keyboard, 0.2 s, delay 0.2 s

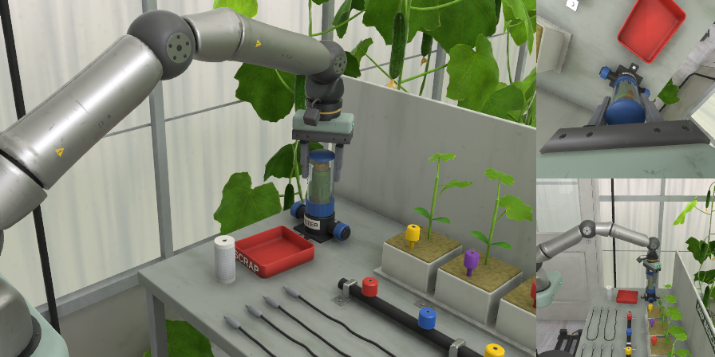R 106 522 1179, 0 100 0, -97 0 24, 52. Base. Camera 653, 0 41 91, 100 0 0

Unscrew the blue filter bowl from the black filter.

> q23 x12
